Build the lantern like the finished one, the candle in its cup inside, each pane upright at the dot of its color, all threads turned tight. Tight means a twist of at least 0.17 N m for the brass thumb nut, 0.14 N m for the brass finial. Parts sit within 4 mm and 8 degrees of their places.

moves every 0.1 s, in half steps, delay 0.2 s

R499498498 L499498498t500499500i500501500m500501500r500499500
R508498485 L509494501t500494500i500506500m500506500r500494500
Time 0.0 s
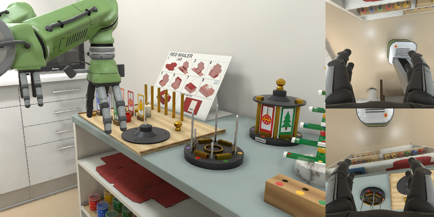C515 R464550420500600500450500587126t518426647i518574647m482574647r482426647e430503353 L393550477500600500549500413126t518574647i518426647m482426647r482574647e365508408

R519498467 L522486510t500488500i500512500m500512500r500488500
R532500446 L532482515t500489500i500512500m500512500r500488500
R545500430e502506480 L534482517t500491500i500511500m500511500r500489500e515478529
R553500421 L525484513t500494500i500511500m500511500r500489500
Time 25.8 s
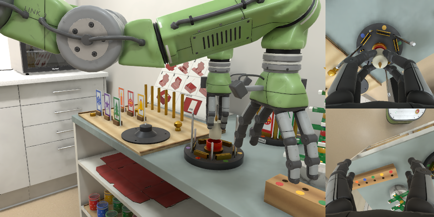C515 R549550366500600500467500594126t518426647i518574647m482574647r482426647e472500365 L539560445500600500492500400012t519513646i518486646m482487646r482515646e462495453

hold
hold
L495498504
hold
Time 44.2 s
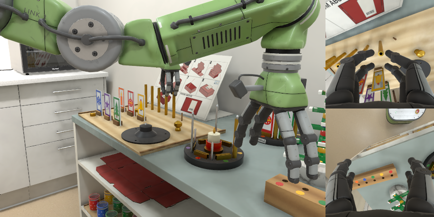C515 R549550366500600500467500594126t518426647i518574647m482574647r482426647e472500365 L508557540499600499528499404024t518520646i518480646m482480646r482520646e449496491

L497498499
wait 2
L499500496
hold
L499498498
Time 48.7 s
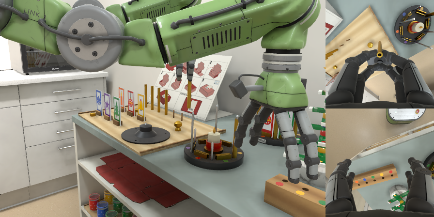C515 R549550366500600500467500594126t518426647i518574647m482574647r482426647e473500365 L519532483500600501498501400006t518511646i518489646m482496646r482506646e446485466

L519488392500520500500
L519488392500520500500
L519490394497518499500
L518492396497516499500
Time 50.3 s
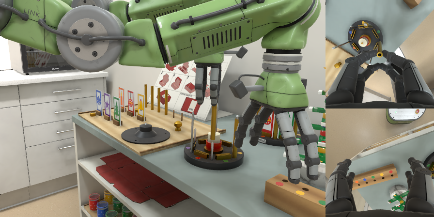C515 R549550366500600500467500594126t518426647i518574647m482574647r482426647e472500365 L530539430500600500471500404006t518511646i518489646m482496646r482506646e455484447

L497498503
hold
L497498503
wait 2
L496504501
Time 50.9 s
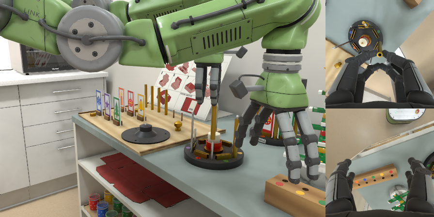C515 R549550366500600500467500594126t518426647i518574647m482574647r482426647e473500365 L530539430500600500471500404006t518511646i518489646m482496646r482506646e454484448

L496510501
L496512501
L498510501
L498510501
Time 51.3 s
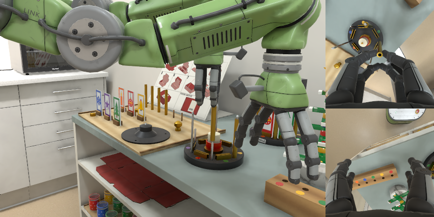C515 R549550366500600500467500594126t518426647i518574647m482574647r482426647e473500365 L530540430500600500471500404006t518511646i518489646m482496646r482506646e454485448

L498510501
L496506501
hold
hold
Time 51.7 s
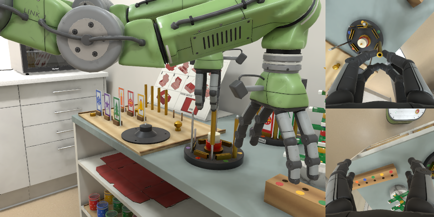C515 R549550366500600500467500594126t518426647i518574647m482574647r482426647e473500365 L530543430500600500471500404006t518511646i518489646m482496646r482506646e454486448

L497512503
L499528503
L498540501
L498542501
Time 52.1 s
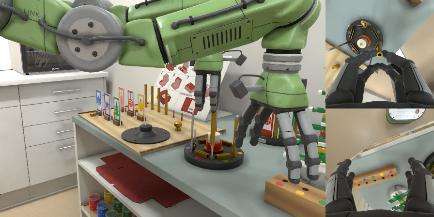C515 R549550366500600500467500594126t518426647i518574647m482574647r482426647e472500365 L530544430500600500471500404006t518511646i518489646m482496646r482506646e454487448

L496536501502500499500
L496524501
L496510501
hold
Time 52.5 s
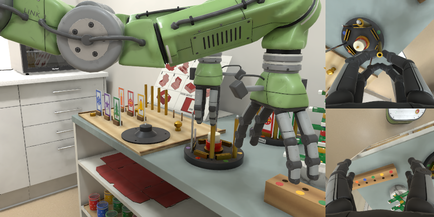C515 R549550366500600500467500594126t518426647i518574647m482574647r482426647e473500365 L530553430500600500471500404006t518511646i518489646m482496646r482506646e454490448

hold
hold
Lt500488495i500518492m500519490r500481491
Lt500496498i500506498m500507497r500493497
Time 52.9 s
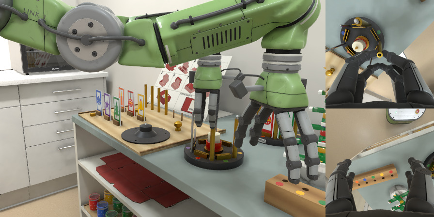C515 R549550366500600500467500594126t518426647i518574647m482574647r482426647e472500365 L530555430500600501471501404006t518511646i518489646m482496646r482506646e454491447

Lt500501500i500499500m500499500r500501500
Lt500501500i500499500m500499500
Lt500502500i500498500m500498500r500501500
Lt500502500i500498500m500498500r500502500
Lt500506500i500494500m500493500r500507500
Lt500508500i500492500m500487500r500511500
Lt500505500i500495500
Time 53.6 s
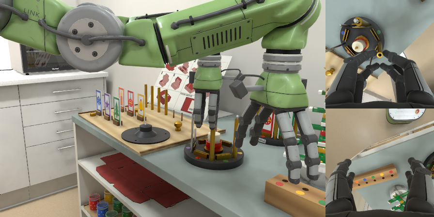C515 R549550366500600500467500594126t518426647i518574647m482574647r482426647e473500365 L530555430500600501471501404013t518514646i518485646m482493647r482509647e454491447

Li500498500
L498496501r500503500
L498476501
L497454503
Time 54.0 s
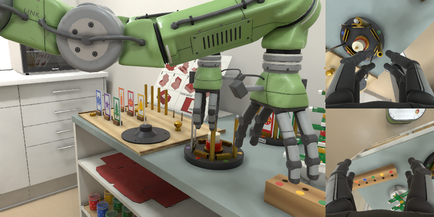C515 R549550366500600500467500594126t518426647i518574647m482574647r482426647e473500365 L530555430500600501471501404025t518520646i518480646m482481647r482519647e454491447

L495440512
L491438524
L484456551500498500500
L479480575499496503500
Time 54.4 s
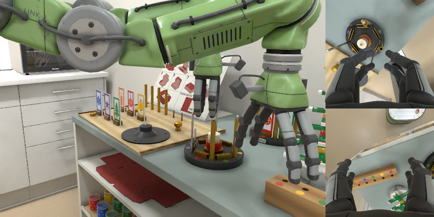C515 R549550366500600500467500594126t518426647i518574647m482574647r482426647e473500365 L530547431500600500471501404025t518520646i518480646m482480647r482520647e454488448

L476496593499492503500e479510534
L472500601500488500500e475514535
L471502603502484499500
L473500603502484499500
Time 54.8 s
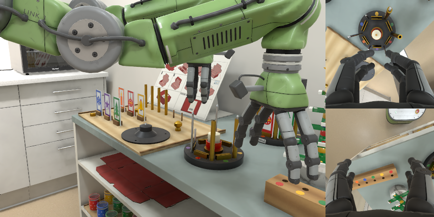C515 R549550366500600500467500594126t518426647i518574647m482574647r482426647e473501365 L525541448500600500475500403024t518520646i518480646m482480647r482520647e449486454

L473502603501484502500
L473500603501482502500
L473500603503482501500
L473500603502482499500
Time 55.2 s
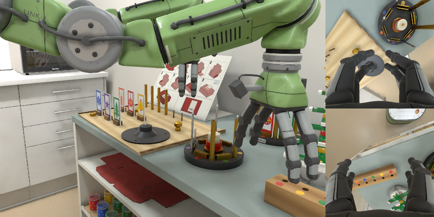C515 R549550366500600500467500594126t518426647i518574647m482574647r482426647e473501365 L520541471500600499487499401024t518520646i518480646m482480647r482520647e444488461

L473500603502482499500
L472502601502482499500
L474502600502482499500
L475500602500482500500
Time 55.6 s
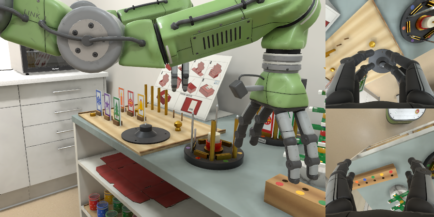C515 R549550366500600500467500594126t518426647i518574647m482574647r482426647e473501365 L514542493500600500501500400024t518520646i518480646m482480647r482520647e442488468

L473500603500484500500
L472500601502484499500
L472500601503482501500
L474500600503482501500
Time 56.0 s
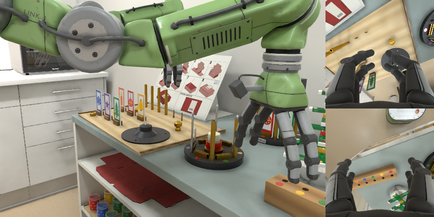C515 R549550366500600500467500594126t518426647i518574647m482574647r482426647e473501365 L509542516500600499514499401024t518520646i518480646m482480647r482520647e442487476

L474500600502486499500
L474502598502490499500
L477510587502494499500
L481522569502496499500
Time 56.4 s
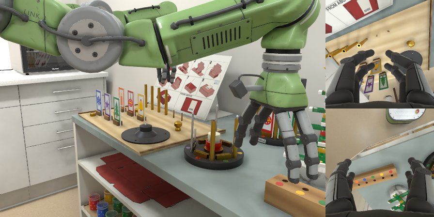C515 R549550366500600500467500594126t518426647i518574647m482574647r482426647e473501365 L504542535500600499525499403024t518520646i518480646m482480647r482520647e445485487

L488540541
L495556516
L498556501
L501542496
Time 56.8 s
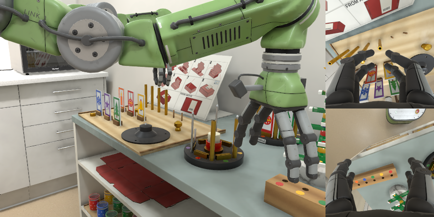C515 R549550366500600500467500594126t518426647i518574647m482574647r482426647e473501365 L500550551499600499529499404024t518520646i518480646m482480647r482520647e447485496

L499524496
hold
hold
hold
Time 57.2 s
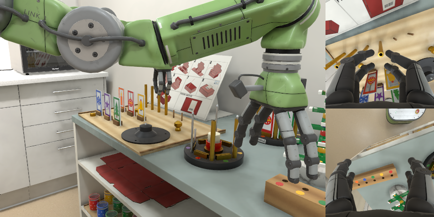C515 R549550366500600500467500594126t518426647i518574647m482574647r482426647e473501365 L500557552500600500528500404024t518520646i518480646m482480647r482520647e447490496

hold
hold
L501498496
L500498494
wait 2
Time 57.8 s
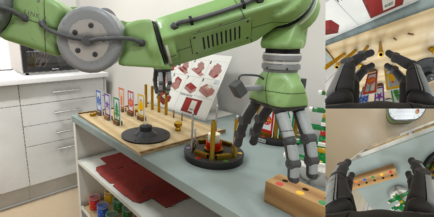C515 R549550366500600500467500594126t518426647i518574647m482574647r482426647e473501365 L500557551500600500528500404024t518520646i518480646m482480647r482520647e447490496

hold
Lt500496501i500504501m500506500r500495500
hold
L499498498t500496500i500505500m500506500r500495500
Lt500494500i500506500m500506500r500494500
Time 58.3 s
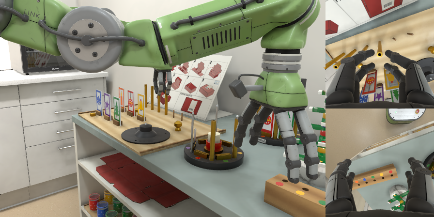C515 R549550366500600500467500594126t518426647i518574647m482574647r482426647e473501365 L500557551500600500528500404021t518518647i518481647m482482647r482518647e447490496

Lt500494500i500506500m500506500r500495500
Lt500495500i500506500m500506500r500494500
Lt500499500i500501500m500506500r500494500
L497498499i500501499m500506499r500494500
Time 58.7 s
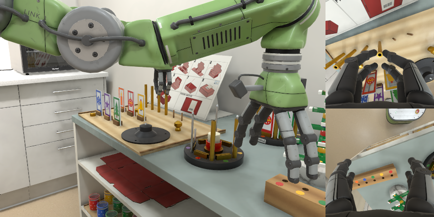C515 R549550366500600500467500594126t518426647i518574647m482574647r482426647e473501365 L501557551500600500528500404010t518512647i518486647m482489647r482512647e447490496

Lt500498499i500504498m500502499r500499499
Lt500491496i500513495m500509495r500491495
Lt500485493i500521490m500518490r500483490
Lt500481491i500527487m500523487r500477487
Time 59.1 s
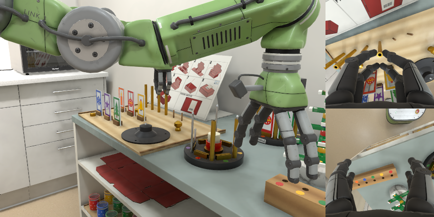C515 R549550366500600500467500594126t518426647i518574647m482574647r482426647e473501365 L501557551500600500528500404009t518512647i518487647m482493647r482508647e447490496

L497488499
L497466499
L499446498
L497432499
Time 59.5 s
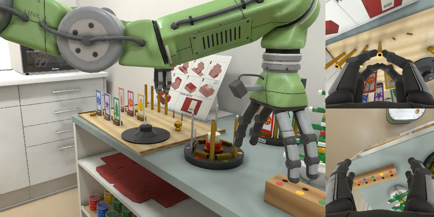C515 R549550366500600500467500594126t518426647i518574647m482574647r482426647e473501365 L500556551500600500528500404006t518511646i518489647m482495645r482506645e447490496

L501426491
L509428476e506476492
L521444454e509490481
L533464429e510496470
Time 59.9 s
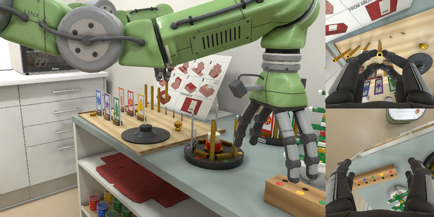C515 R549550366500600500467500594126t518426647i518574647m482574647r482426647e473501365 L501541550500600500528500404006t518511646i518489647m482495645r482506645e446483495

L541478414
L542484405
L543484403
L544484405500502500500
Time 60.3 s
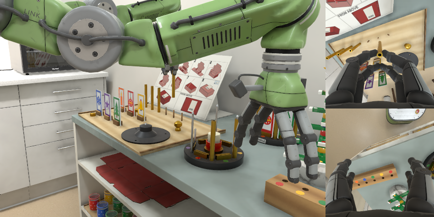C515 R549550366500600500467500594126t518426647i518574647m482574647r482426647e473501365 L509534534500600501528501404006t518511646i518489647m482495645r482506645e448482488

L544482407e518494465
L543484407e522500468
L544484407497502499500e524496470
L544482405e526490469
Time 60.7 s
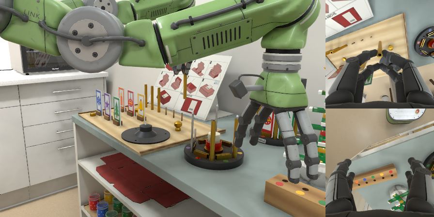C515 R549550366500600500467500594126t518426647i518574647m482574647r482426647e473501365 L519531514500600501528501404006t518511646i518489647m482495645r482506645e450480479

L544482405e528486468
L544482405e530486470
L543484407e534490469
L544484407e538490467
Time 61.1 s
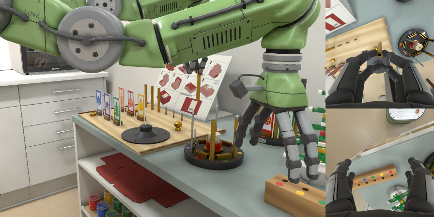C515 R549550366500600500467500594126t518426647i518574647m482574647r482426647e473501365 L528528495500600501527501404006t518511646i518489647m482495645r482506645e455478472

L544482407e540484467
L543482407499502498500e539480465
Re503498501 L543484407e543490464
Re503496501 L543490407e547492462
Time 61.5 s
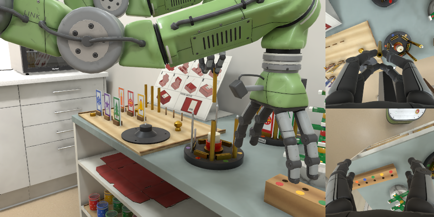C515 R549550366500600500467500594126t518426647i518574647m482574647r482426647e473501365 L538525475499600501527501404006t518511646i518489647m482495645r482506645e463475465

Re503496501 L539508415e541494464
L531538432
L518558457
L507556483
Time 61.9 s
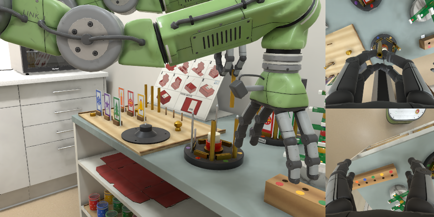C515 R549550366500600500467500594126t518426647i518574647m482574647r482426647e472500365 L549525453500600501526501403006t518511646i518489647m482495645r482506645e472473456

L499546498
L495536504
L495524504
L496510501
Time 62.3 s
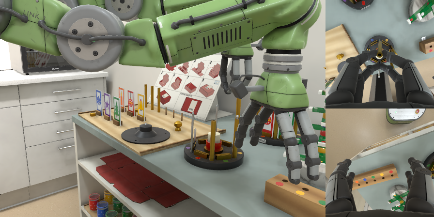C515 R549550366500600500467500594126t518426647i518574647m482574647r482426647e472500365 L551537449500600500526501403006t518511646i518489647m482495645r482506645e474478454

hold
hold
hold
hold
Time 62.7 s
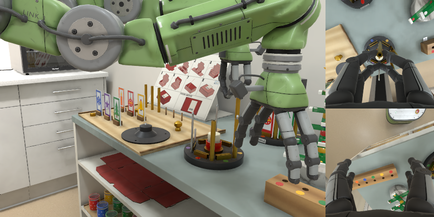C515 R549550366500600500467500594126t518426647i518574647m482574647r482426647e472500365 L551539449500600500526500403006t518511646i518489647m482495645r482506645e474480454

hold
L495498504
L493498504
L495498504
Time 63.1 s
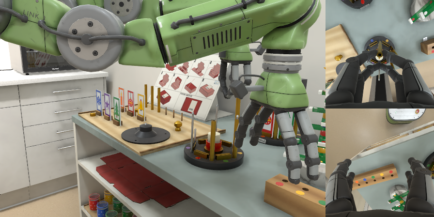C515 R549550366500600500467500594126t518426647i518574647m482574647r482426647e472500365 L551539449500600500526500403006t518511646i518489647m482495645r482506645e473480454

hold
hold
L498504501501500502500
L498508501
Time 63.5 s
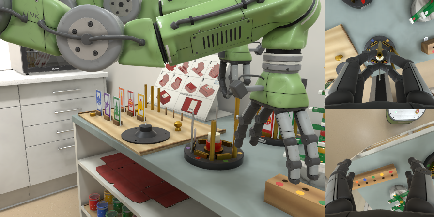C515 R549550366500600500467500594126t518426647i518574647m482574647r482426647e472500365 L551539449500600500526500403006t518511646i518489647m482495645r482506645e473480454

L498510501503500501500
L498512501
L497512499
L496508501
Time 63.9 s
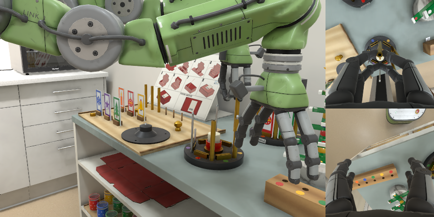C515 R549550366500600500467500594126t518426647i518574647m482574647r482426647e472500365 L551541449499600502526502403006t518511646i518489647m482495645r482506645e474480454

L496504501
hold
hold
hold
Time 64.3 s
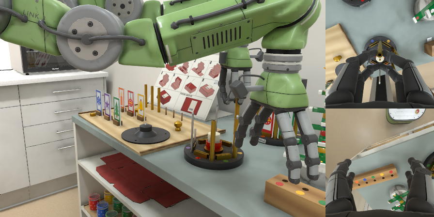C515 R549550366500600500467500594126t518426647i518574647m482574647r482426647e472500365 L551543449499600502526502403006t518511646i518489647m482495645r482506645e474481453

L496512501
L496528501
L496540501
L496540501
L497534503
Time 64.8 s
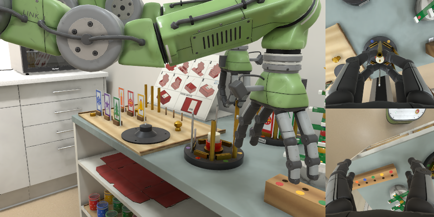C515 R549550366500600500467500594126t518426647i518574647m482574647r482426647e472500365 L551547449499600502526502403006t518511646i518489647m482495645r482506645e474482453

L496524501
L498510501
hold
L496500501
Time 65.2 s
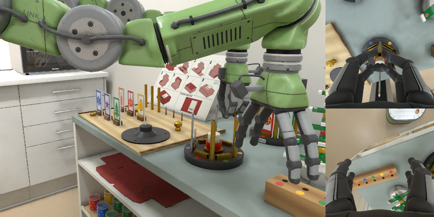C515 R549550366500600500467500594126t518426647i518574647m482574647r482426647e472500365 L551554449499600502526502403006t518511646i518489647m482495645r482506645e474485453

hold
Lt500487494i500520491m500517491r500484492
Lt500495498i500507497m500506497r500494497
L496500501t500501500i500499500m500499500r500501500
Lt500501500i500499500m500499500r500501500
Lt500502500i500499500m500498500r500501500
Lt500502500i500498500m500498500r500502500
